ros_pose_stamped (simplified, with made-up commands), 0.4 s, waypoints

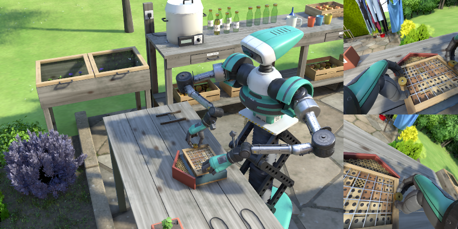R 426 -90 100, 1 -1 -100, 78 -63 1, 23, tips 14 27 125, 24 64 125, 6 65 125, -10 42 56, -22 42 51. L 481 106 98, -7 -50 -86, -95 29 -9, 52, tips 16 -14 125, 24 -80 126, 7 -80 125, -10 -40 66, -21 -39 59. Base. Camera 1414 1174 1263, -48 -71 -52, -82 57 -4
right_pose: {position: {x: 0.4259, y: -0.0897, z: 0.1004}, orientation: {x: 0.902, y: 0.431, z: 0.002, w: 0.004}}
right_gripper: {position: 0.0226}
right_thumb: {thumb_x: 0.0142, thumb_y: 0.0268, thumb_z: 0.1246}
right_index: {index_x: 0.0238, index_y: 0.0636, index_z: 0.1252}
right_middle: {middle_x: 0.0062, middle_y: 0.0652, middle_z: 0.1251}
right_ring: {ring_x: -0.0096, ring_y: 0.0422, ring_z: 0.0560}
right_little: {little_x: -0.0223, little_y: 0.0423, little_z: 0.0508}
left_pose: {position: {x: 0.4814, y: 0.1063, z: 0.0978}, orientation: {x: 0.566, y: -0.782, z: 0.188, w: 0.183}}
left_gripper: {position: 0.0515}
left_thumb: {thumb_x: 0.0160, thumb_y: -0.0137, thumb_z: 0.1253}
left_index: {index_x: 0.0240, index_y: -0.0802, index_z: 0.1257}
left_middle: {middle_x: 0.0066, middle_y: -0.0802, middle_z: 0.1254}
left_ring: {ring_x: -0.0095, ring_y: -0.0401, ring_z: 0.0658}
left_little: {little_x: -0.0209, little_y: -0.0394, little_z: 0.0592}
base: {forward: 0.0000, left: 0.0000, turn_left: 0.000}

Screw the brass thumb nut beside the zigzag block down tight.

right_pose: {position: {x: 0.4277, y: -0.0896, z: 0.1007}, orientation: {x: 0.744, y: 0.669, z: -0.002, w: 0.003}}
right_gripper: {position: 0.0318}
right_thumb: {thumb_x: 0.0142, thumb_y: 0.0224, thumb_z: 0.1246}
right_index: {index_x: 0.0237, index_y: 0.0703, index_z: 0.1251}
right_middle: {middle_x: 0.0063, middle_y: 0.0705, middle_z: 0.1250}
right_ring: {ring_x: -0.0094, ring_y: 0.0410, ring_z: 0.0580}
right_little: {little_x: -0.0212, little_y: 0.0402, little_z: 0.0527}
left_pose: {position: {x: 0.4810, y: 0.1062, z: 0.0896}, orientation: {x: 0.570, y: -0.779, z: 0.187, w: 0.183}}
left_gripper: {position: 0.0538}
left_thumb: {thumb_x: 0.0078, thumb_y: -0.0113, thumb_z: 0.1244}
left_index: {index_x: 0.0240, index_y: -0.0804, index_z: 0.1257}
left_middle: {middle_x: 0.0065, middle_y: -0.0803, middle_z: 0.1253}
left_ring: {ring_x: -0.0096, ring_y: -0.0400, ring_z: 0.0657}
left_little: {little_x: -0.0214, little_y: -0.0394, little_z: 0.0586}
base: {forward: -0.0001, left: 0.0003, turn_left: 0.001}
